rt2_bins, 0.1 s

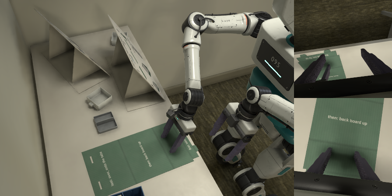R 551 0 17, 34 3 -94, 9 -100 1, 70. L 395 131 111, 34 1 -94, -2 100 0, 109. Camera 851 598 1033, -22 -63 -74, -94 33 0

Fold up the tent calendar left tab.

0 127 128 127 128 131 127 116 126 113 120 128 119 128 38
